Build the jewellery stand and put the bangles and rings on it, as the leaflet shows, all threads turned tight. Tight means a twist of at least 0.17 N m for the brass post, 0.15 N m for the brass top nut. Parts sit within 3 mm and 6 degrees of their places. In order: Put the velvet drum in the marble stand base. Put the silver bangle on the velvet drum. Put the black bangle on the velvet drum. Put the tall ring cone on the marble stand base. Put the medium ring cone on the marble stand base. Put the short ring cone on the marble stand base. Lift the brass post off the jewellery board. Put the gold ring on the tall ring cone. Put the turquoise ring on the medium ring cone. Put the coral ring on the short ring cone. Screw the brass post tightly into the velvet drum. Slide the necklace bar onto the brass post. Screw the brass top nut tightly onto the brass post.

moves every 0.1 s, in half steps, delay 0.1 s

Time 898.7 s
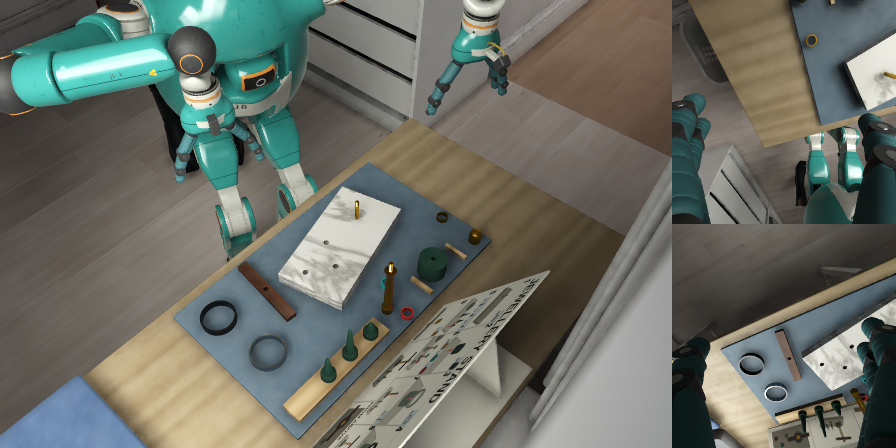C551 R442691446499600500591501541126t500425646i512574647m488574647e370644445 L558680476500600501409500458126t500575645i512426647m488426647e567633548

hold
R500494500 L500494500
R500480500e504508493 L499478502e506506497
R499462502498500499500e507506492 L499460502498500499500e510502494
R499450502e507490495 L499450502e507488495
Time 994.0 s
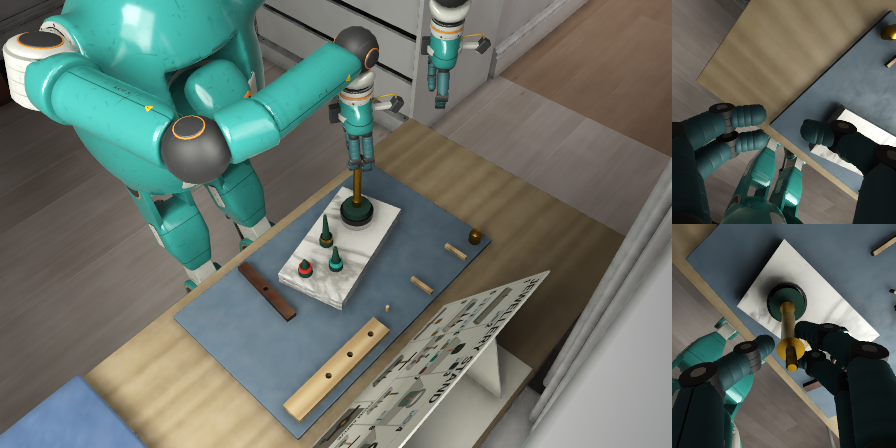C551 R505696451500600500533500406014t500483645i512517647m488510644e449641402 L547691490500600500494500400025t500522629i512479630m488479631e539625564

R499502499500382500500m500504501
R497500497500384500500m500497500e499496499
R499500496499382501500t500499501m500495500
R500500497500382500500m500496500
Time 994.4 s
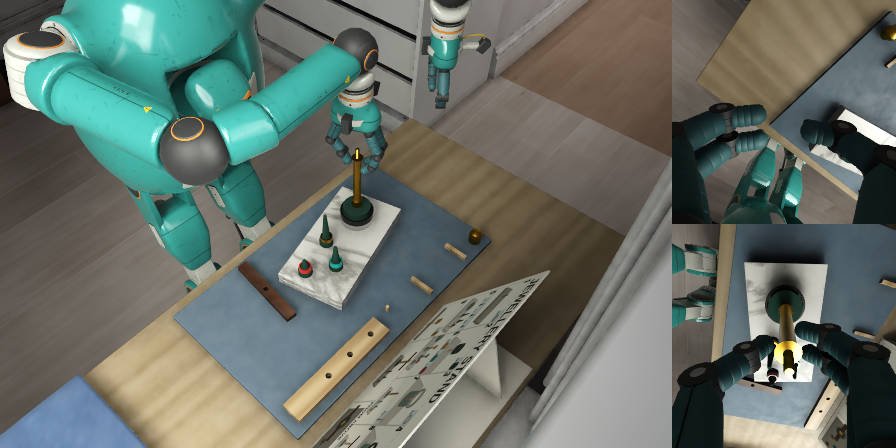C551 R505696450500600500598500478019t500482645i512517646m488520646e448640401 L547691490500600500494500400025t500522629i512479630m488479631e538625564

R501502499500382500500
R501500499499382499500
R501498499500382500500e503494500
R501500499499382501500
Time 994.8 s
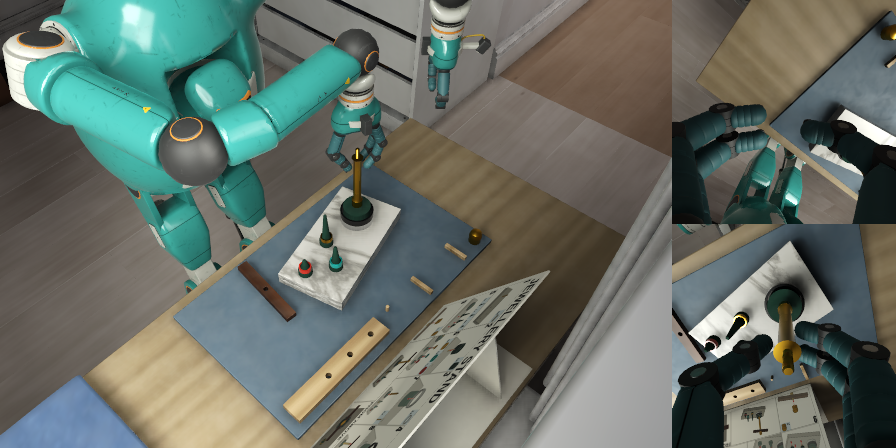C551 R505696449500600501578499562019t500481646i512517646m488517646e448640401 L547692490500600500494500400025t500522629i512479630m488479631e539625564

R503500497499382499500
R503498500500382500500
R503500500499382501500
R503500500500382500500e501494504
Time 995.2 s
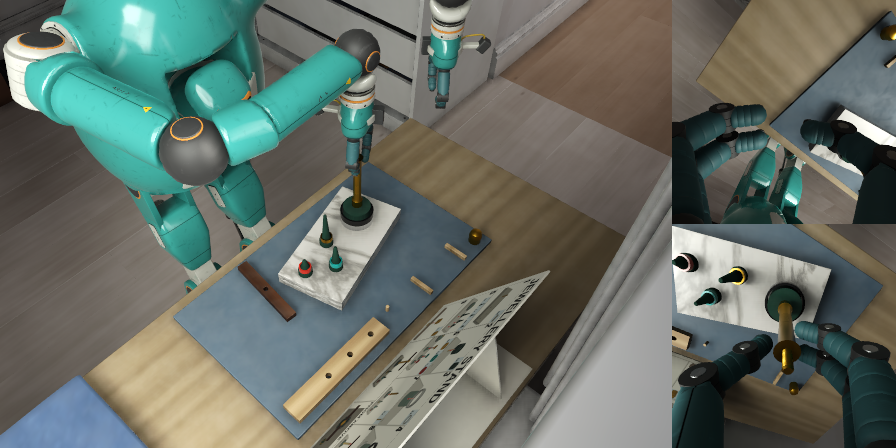C551 R505696449500600500512500599019t500481646i512517646m488517646e449641401 L547691490500600500494500400025t500522629i512479630m488479631e539625564

R501500501500382500500
R501500501499384499500
R501502501499382499500
R501500501500382500500
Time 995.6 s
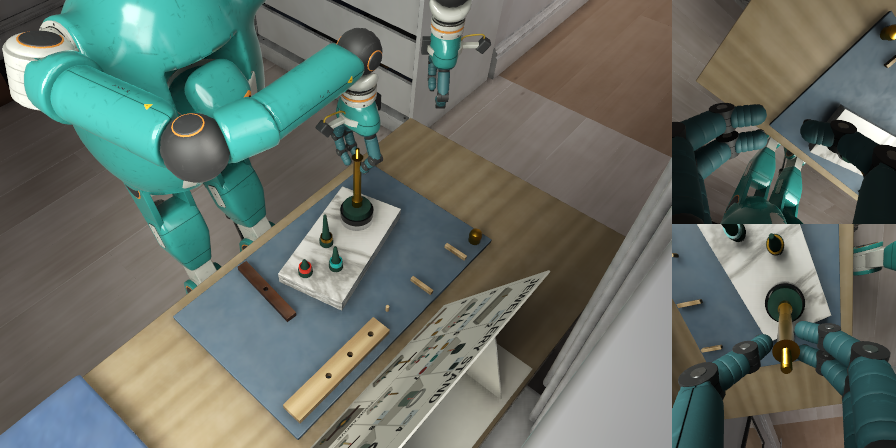C551 R506696449500600500423500564019t500481646i512517646m488517646e449640402 L547692490500600500494500400025t500522629i512479630m488479631e539625564

R500500503499382501500e501494501
R500500503500382500500
R500498503500382500500
R499500501499392499500
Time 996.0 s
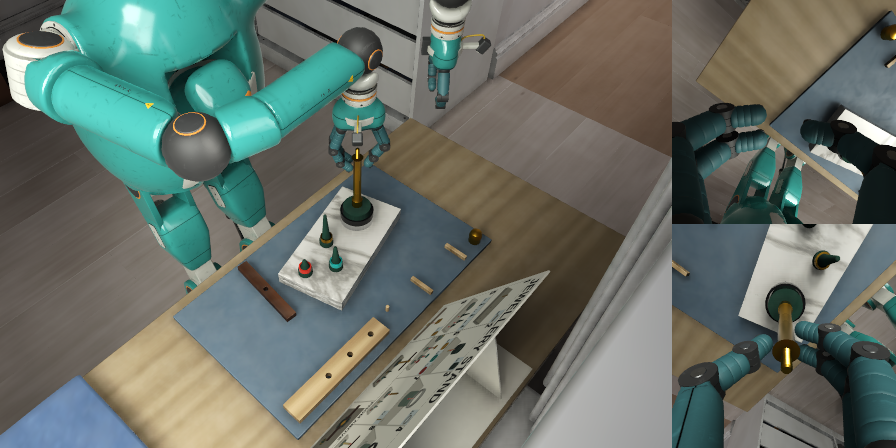C551 R506696450500600500400500491019t500481646i512517646m488517646e449640402 L547692490500600500494500400025t500522629i512479630m488479631e539625564

R500500500499432499500
R500500500500474500500
hold
hold
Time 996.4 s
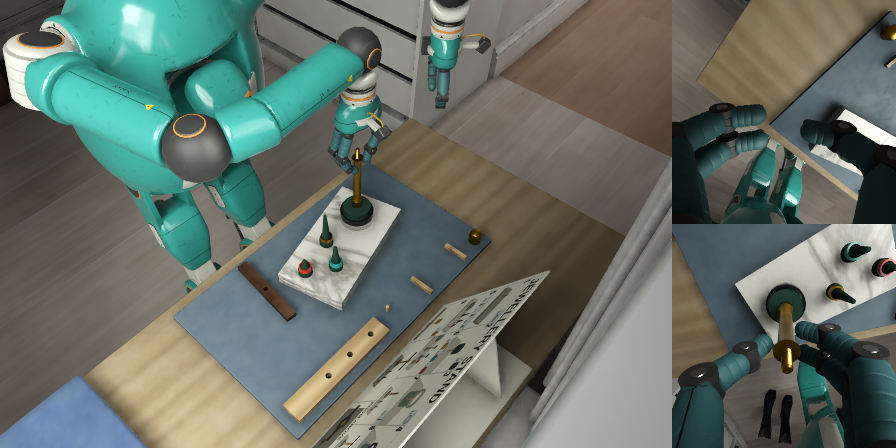C551 R506696450500600500418500442019t500481646i512517646m488517646e449640402 L547691490500600500494500400025t500522629i512479630m488479631e539625564

R500500500500504500500t500505500i500497500m500496500
R500500500500506500500t500506500i500496500m500495500
R500500500500506500500i500496500m500495500
R500500500500506500500t500503500i500496500m500496500
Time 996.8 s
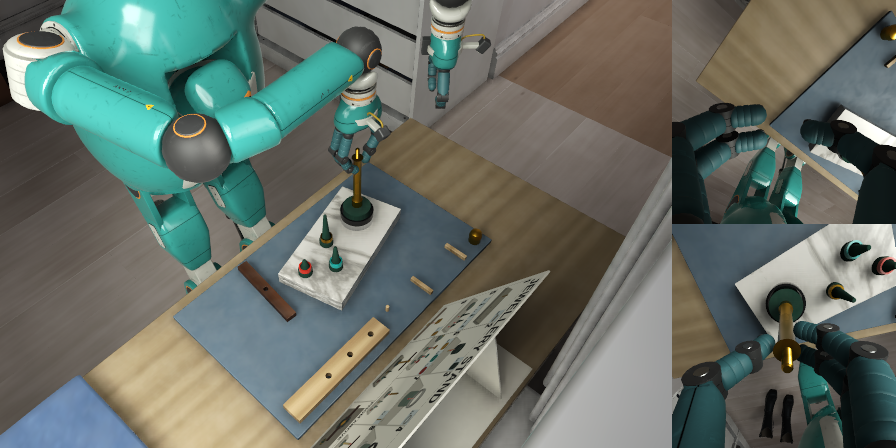C551 R506696450500600500417500444013t500485646i512515646m488515647e449640402 L547691490500600500494500400025t500522629i512479630m488479631e539625564

R499500499500512500500t500503498i500499499m500499499
R499500499500522500500t500510495i500494497m500494497
R500500497500556500500t500511495m500494497e500494500
R500500497500590500500t500512495i500494498m500494498
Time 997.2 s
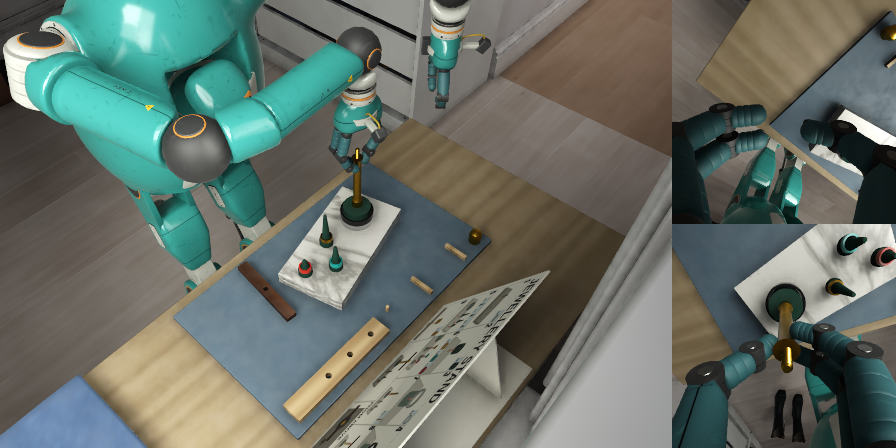C551 R506696450500600500410500457007t500488645i512512645m488510645e449640402 L547692490500600500494500400025t500522629i512479630m488479631e539625564

R499500496500606500500t500516492i500490496m500491496
R499500496501610501500t500519491i500487495m500489496
R497500497501612501500t500521489i500486494m500489495e497496497
R497498497500610500500t500522488i500485493m500488494
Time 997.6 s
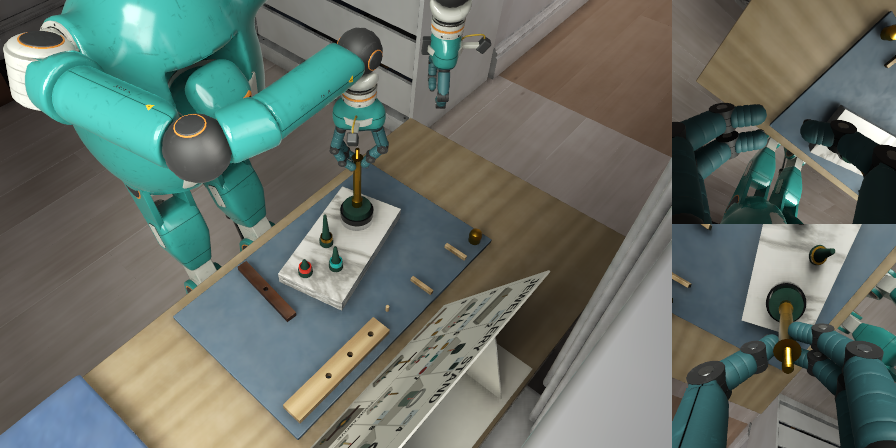C551 R506696450500600500403500524004t500489645i512512645m488508645e449641402 L547692490500600500494500400025t500522629i512479630m488479631e539625564

R494498497500610500500t500521489i500486494m500489495
R494498497500610500500t500519489m500490495
R494498500501610501500t500519490i500487495m500490496
R494498500501610501500t500518491m500491496e499496496
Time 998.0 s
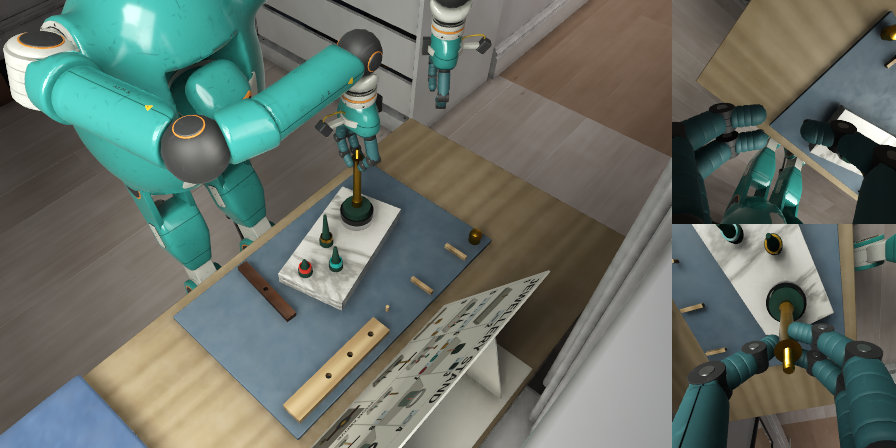C551 R506696449500600500461500592003t500489644i512512645m488508644e449641402 L547692490500600500494500400025t500522629i512479630m488479631e539625564

R493498501500610500500
R494498503500608500500
R494498503500610500500
R496500504501610499500t500517492i500488495m500491496
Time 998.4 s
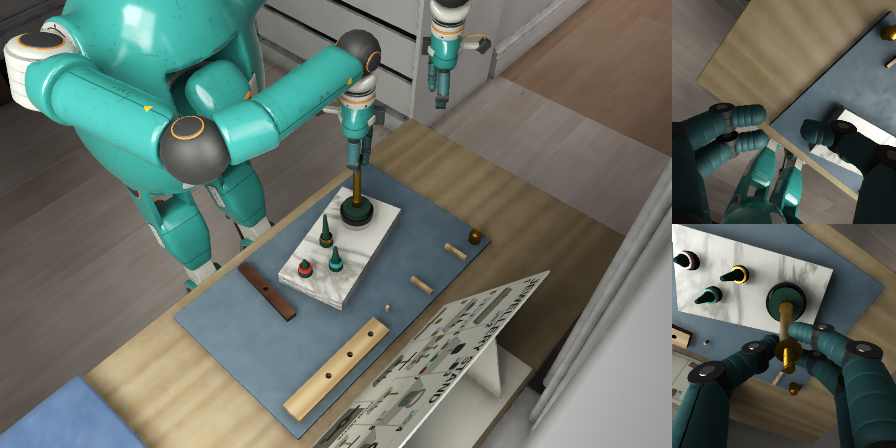C551 R505696449500600500532500595004t500490645i512512645m488508645e449640401 L547692490500600500494500400025t500522629i512479630m488479631e539625564

R496500504501610499500t500516492e499496499
R497498506501610501500m500492496
R497500506501610501500t500515492
R500500506501610499500
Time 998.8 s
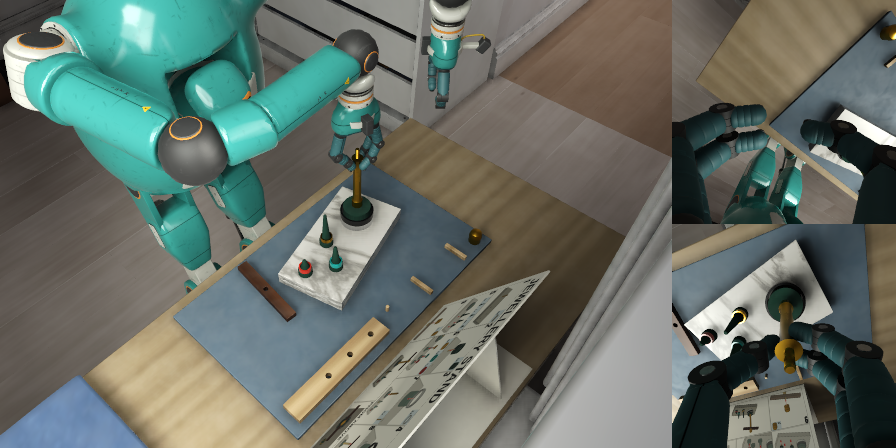C551 R505696449500600500595500531004t500490645i512512645m488509645e449641401 L547691490500600500494500400025t500522629i512479630m488479631e539625564

R500498506501610499500
R501498504500608500500e500496503
R501500504500608500500
R503500503500610500500
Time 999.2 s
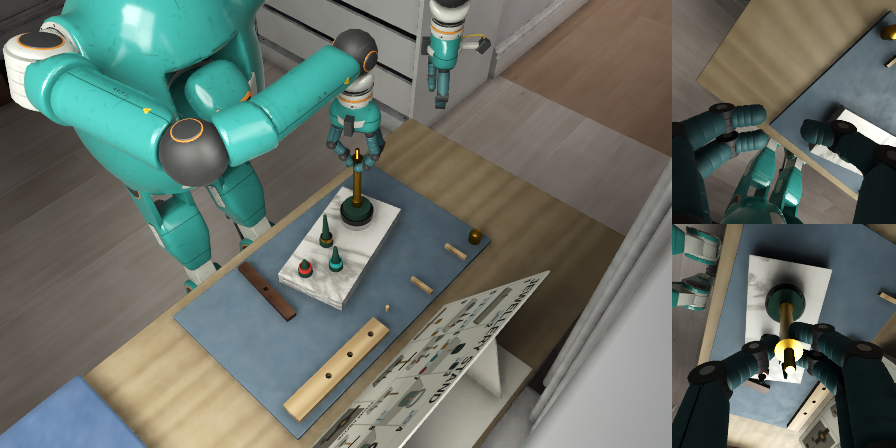C551 R505696450500600500592500461004t500490645i512512645m488509645e449641401 L547691490500600500494500400025t500522629i512479630m488479631e539625564

R503498503501610499500
R504498502501608499500e501496501
R503500500500608500500
R503500500500610500500
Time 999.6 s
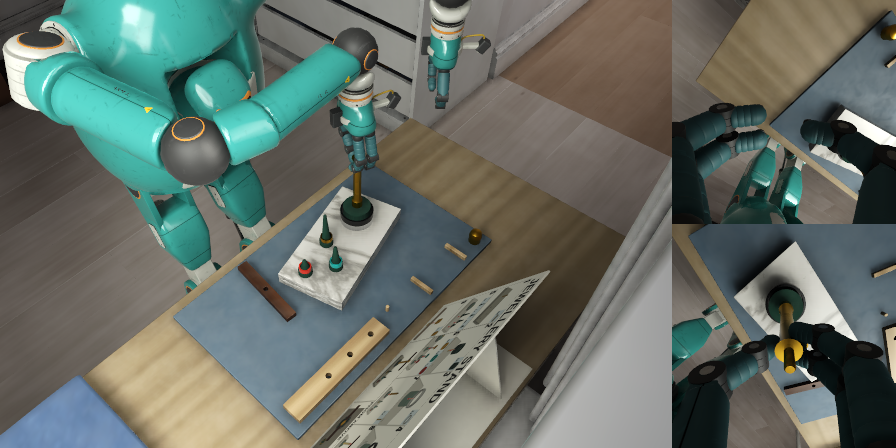C551 R505696450500600500524500403004t500490645i512512645m488509645e449641402 L547692490500600500494500400025t500522629i512479630m488479631e539625564

R504498499500610500500t500516491i500487494m500491496
R503498497500602500500e500496500
R501498499500564500500
R500498497500522500500
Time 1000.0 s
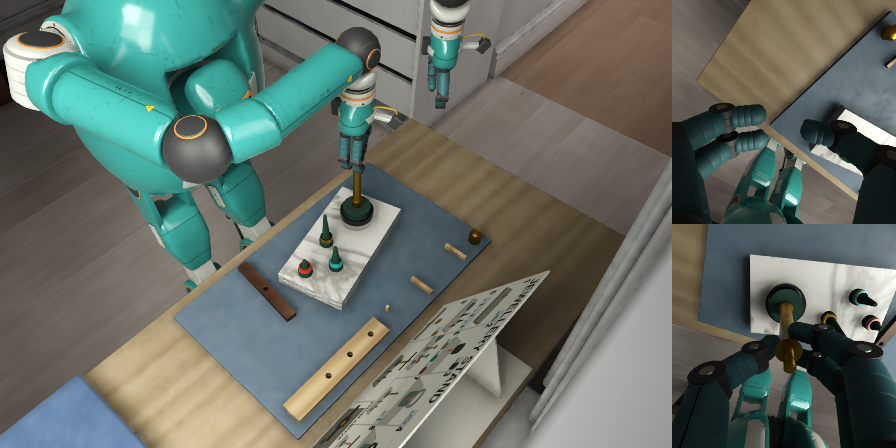C551 R506696451500600499455500411004t500490644i512512645m488508644e449641402 L547692490500600500494500400025t500522629i512479630m488479631e539625564

Rt500518491i500486494m500490496
hold
Rt500514493i500489495m500492496
R499498499500498500500t500505498i500496499m500497499
R499498499500492500500t500499500i500501500m500501500
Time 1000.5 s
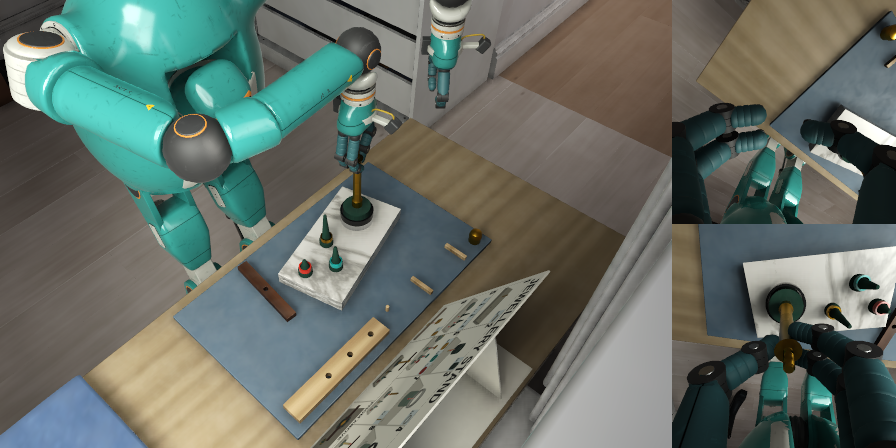C551 R506696450500600499447500415004t500489645i512512645m488508644e449641402 L547691490500600500494500400025t500522629i512479630m488479631e539625564

R499500499500480500500t500498500i500502500m500503500
R500500500500464500500t500498500i500503500m500504500
R500500500500430500500
R499500501500400500500t500499499
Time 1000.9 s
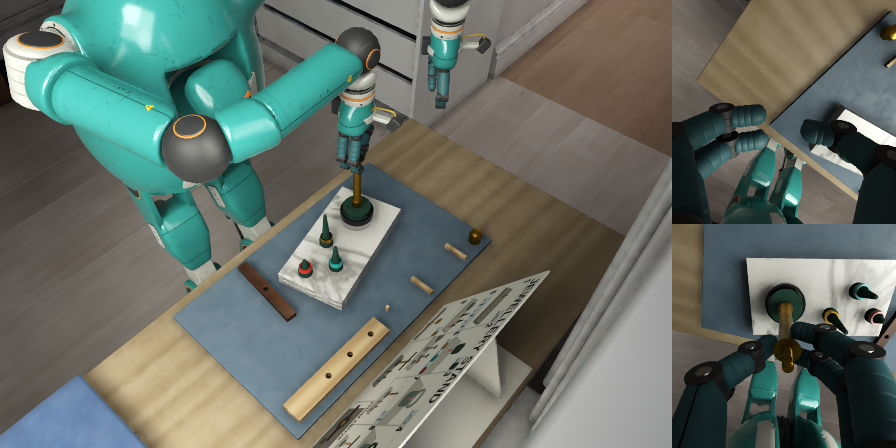C551 R506696450500600500466500406010t500486645i512514646m488511645e449641402 L547691490500600500494500400025t500522629i512479630m488479631e539625564

R497500500500386500500i500499500e497496497
R497500500500382500500
R497500500500384500500
R497500500500384500500
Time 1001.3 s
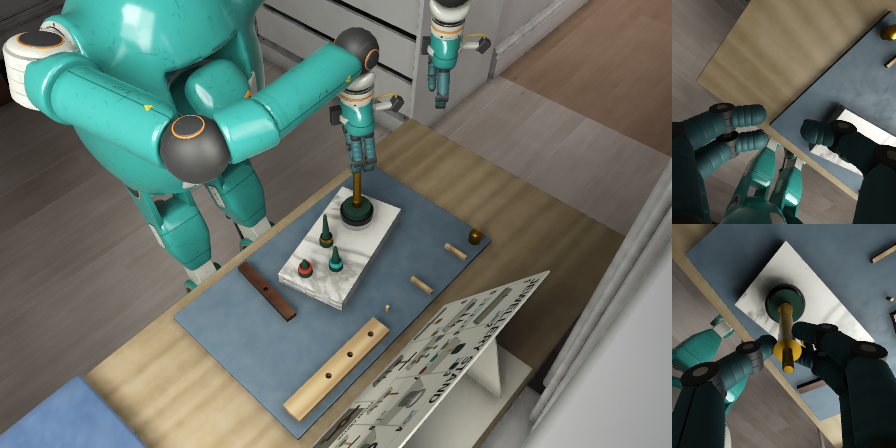C551 R505696450500600500539500408011t500485644i512514646m488513645e449640402 L547691490500600500494500400025t500522629i512479630m488479631e539625564

R499500499499382499500
R499500499499384499500e500494497
R499500499499384501500
R501500499499382501500
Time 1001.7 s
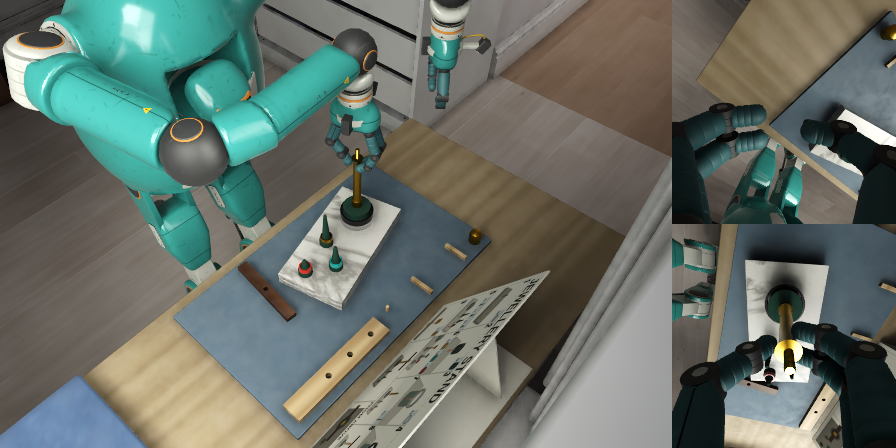C551 R505696450501600500596499471011t500485644i512514646m488513645e448641401 L547692490500600500494500400025t500522629i512479630m488479631e539625564

R501500499500384500500
R501500499500384500500
R501500499500384500500e500494500
R501500499500384500500m500499499
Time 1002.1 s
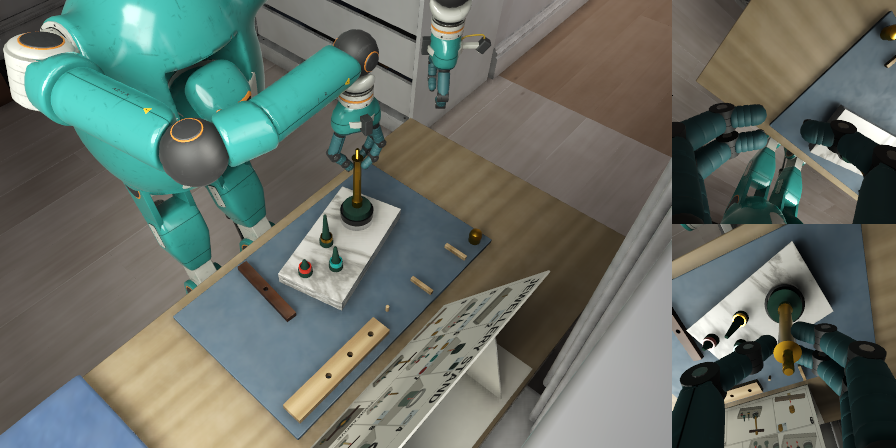C551 R505696449500600501577500564011t500485644i512514646m488513645e449641401 L547691490500600500494500400025t500522629i512479630m488479631e539625564

R501498499499382499500
R501500499497384500500
R501500501499384501500
R501500501500384500500e501496504
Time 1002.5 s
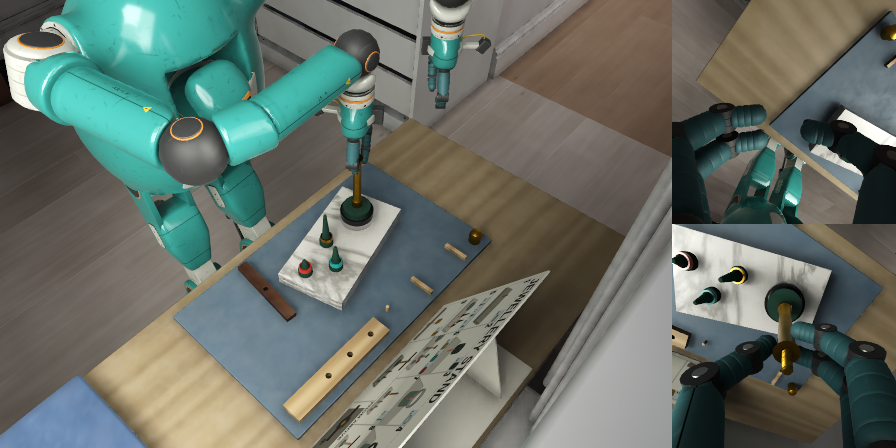C551 R505696449500600500500500600011t500485644i512514646m488512644e449641401 L547692490500600500494500400025t500522629i512479630m488479631e539625564

R501500501500384500500
R501500501499382499500m500500501
R501502501500384500500
R501500501500382500500
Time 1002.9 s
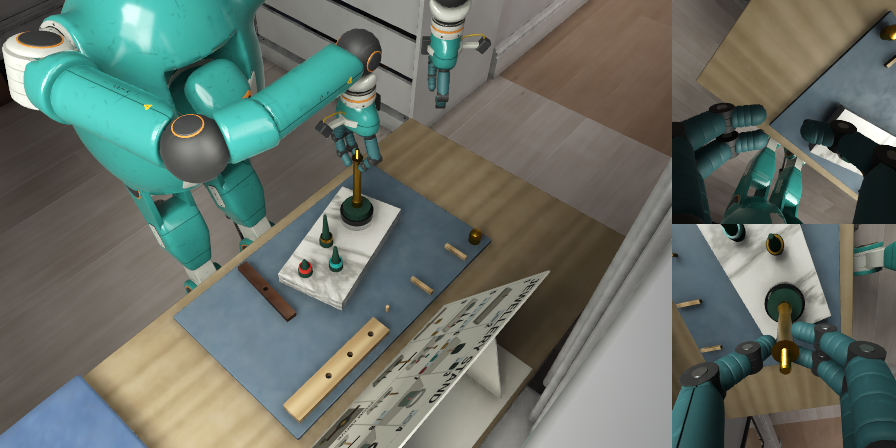C551 R506696449500600500423500564012t500485644i512514646m488512644e449641402 L547692490500600500494500400025t500522629i512479630m488479631e539625564

R501500501499384499500e503492503
R500500503499384499500
R500498503499384501500
R500500503499392501500
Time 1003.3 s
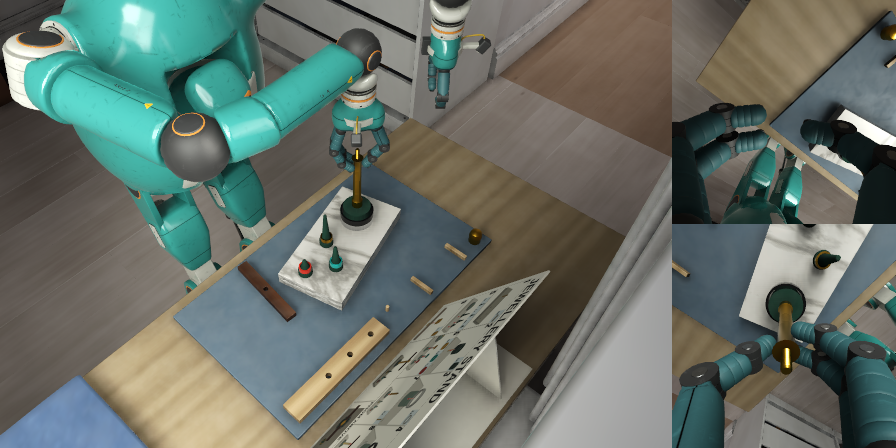C551 R506696450500600500400500492011t500485644i512514646m488512645e449640402 L547691490500600500494500400025t500522629i512479630m488479631e539625564

R501500501500432500500
R500500500500474500500t500499501m500501500
hold
hold
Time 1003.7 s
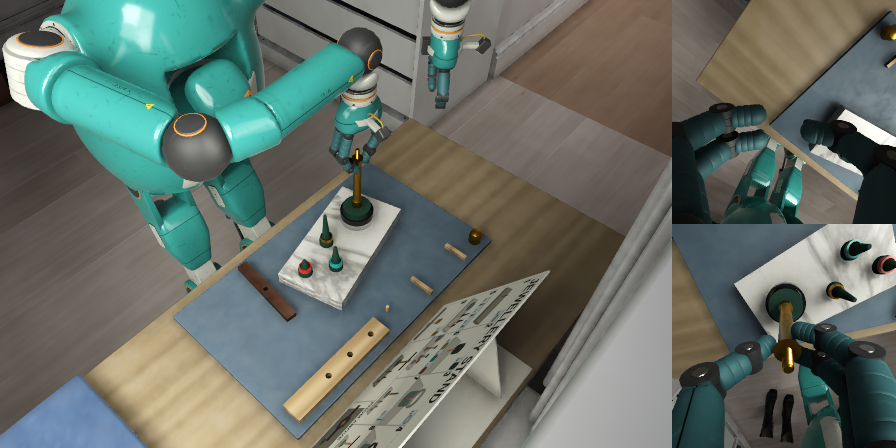C551 R506696450500600500418499443012t500485644i512514646m488512645e449640403 L547692490500600500494500400025t500522629i512479630m488479631e539625564

R499500499500504500500t500503501i500498501m500499502
Rt500504501i500497501
R499500499500506500500t500504500i500497501m500498501
R500500500500508500500t500505498i500497499m500498499
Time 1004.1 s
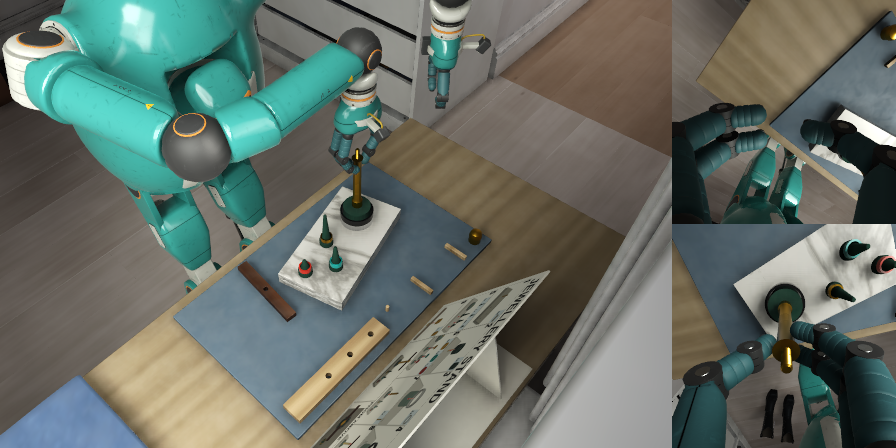C551 R506696450500600500417499444010t500486646i512513647m488512647e449640402 L547692490500600500494500400025t500522629i512479630m488479631e539625564

R500500500500512500500t500513493i500491496m500491496
R500500500500522500500t500518490i500487493m500488494
R500500497500556500500t500515493i500489495m500491496
R500498497500590500500t500516493i500487495m500491497e499494496
